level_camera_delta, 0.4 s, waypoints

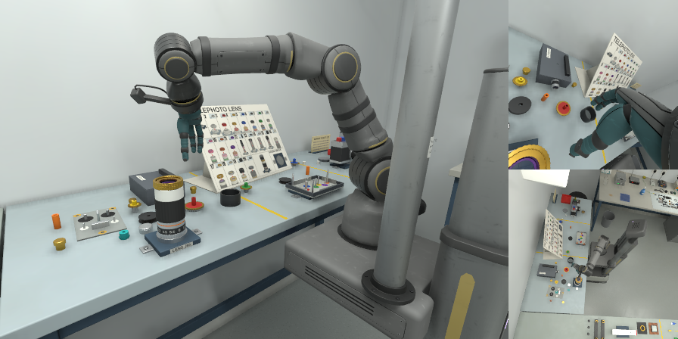R -141 133 611, 0 100 0, 9 0 100, 73, tips 12 -3 104, 20 82 106, 5 82 105. Base. Camera 314, 0 27 96, 100 -2 0

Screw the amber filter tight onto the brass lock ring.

R570503653500526500501t499499500i500500500m500500500 B500500500
